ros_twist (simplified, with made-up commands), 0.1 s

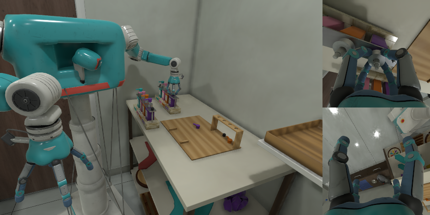R 485 -202 215, 0 0 -100, 0 100 0, 126, tips 0 -73 123, 72 0 123, 0 72 123, -72 0 123. L 23 639 140, 0 0 -100, 69 73 0, 29, tips 0 21 122, 21 0 123, 0 -21 123, -21 0 122. Base. Camera 867 -232 542, -68 62 -40, 66 75 4

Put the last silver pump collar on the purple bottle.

right_twist: {linear: {x: 0.000, y: 0.000, z: 0.000}, angular: {x: 0.00, y: 0.00, z: 0.00}}
right_gripper: {position: 0.126}
right_thumb: {thumb_x: 0.000, thumb_y: 0.000, thumb_z: 0.000}
right_index: {index_x: 0.000, index_y: 0.000, index_z: 0.000}
right_middle: {middle_x: 0.000, middle_y: 0.000, middle_z: 0.000}
right_ring: {ring_x: 0.000, ring_y: 0.000, ring_z: 0.000}
left_twist: {linear: {x: 0.000, y: 0.000, z: 0.000}, angular: {x: 0.00, y: 0.00, z: 0.00}}
left_gripper: {position: 0.014}
left_thumb: {thumb_x: 0.000, thumb_y: 0.060, thumb_z: 0.030}
left_index: {index_x: 0.080, index_y: -0.010, index_z: 0.040}
left_middle: {middle_x: -0.010, middle_y: -0.080, middle_z: 0.040}
left_ring: {ring_x: -0.090, ring_y: -0.010, ring_z: 0.040}
cmd_vel: {linear: {x: 0.000, y: 0.000}, angular: {z: 0.00}}
